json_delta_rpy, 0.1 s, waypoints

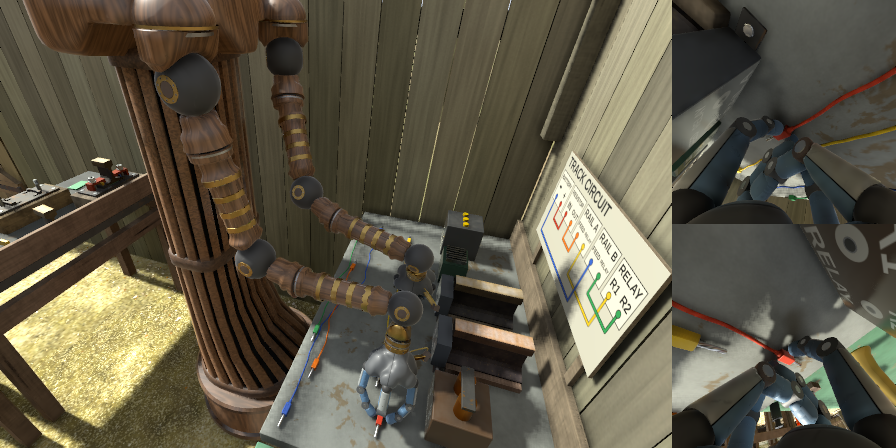R 608 -418 19, -2 -42 -91, -4 -91 42, 0, tips 0 35 115, 22 0 179, 0 -7 139, -22 0 179. L 638 21 19, 3 43 -90, -6 -90 -43, 0, tips 0 -35 115, 15 0 178, 0 8 139, -15 0 179. Base. Camera 594 -861 860, -22 80 -55, 96 29 4

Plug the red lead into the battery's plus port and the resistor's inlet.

{"right": {"position": {"x": 0.3, "y": 0.1, "z": 0.3}, "rotation": {"roll": 0.0, "pitch": -0.1, "yaw": 0.4}, "thumb": {"thumb_x": 0.0, "thumb_y": -0.7, "thumb_z": 5.3}, "index": {"index_x": 0.2, "index_y": 0.0, "index_z": 0.6}, "middle": {"middle_x": -0.2, "middle_y": -6.3, "middle_z": -9.4}, "ring": {"ring_x": -0.2, "ring_y": 0.0, "ring_z": 0.6}}, "left": {"position": {"x": -0.4, "y": 0.3, "z": -0.3}, "thumb": {"thumb_x": 0.0, "thumb_y": 0.7, "thumb_z": 5.4}, "index": {"index_x": -8.1, "index_y": 0.0, "index_z": -3.8}, "middle": {"middle_x": -0.2, "middle_y": 5.9, "middle_z": -9.0}, "ring": {"ring_x": 9.3, "ring_y": 0.0, "ring_z": -4.1}}, "base": {"forward": -0.2, "left": -0.5, "turn_left": 0.0}}
